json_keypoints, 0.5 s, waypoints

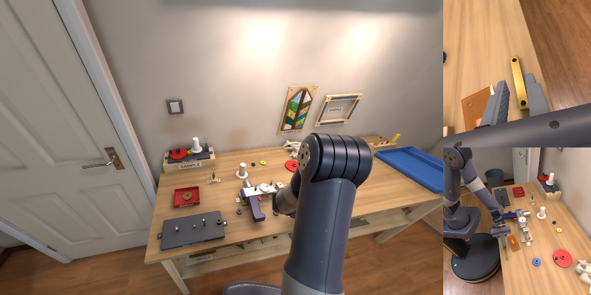R 445 -180 859, 27 -74 -61, -94 -33 -1, 24. Base. Camera 27 166 1501, 80 12 -59, 14 -99 0
{"arm": {"points": [412.7, -91.1, 932.3, 465.5, -173.0, 859.0, 424.1, -187.7, 858.7]}, "base": [0.0, 0.0, 0.000]}

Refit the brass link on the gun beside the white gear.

{"arm": {"points": [412.8, -91.2, 911.0, 465.5, -173.0, 837.4, 424.1, -187.7, 837.2]}}
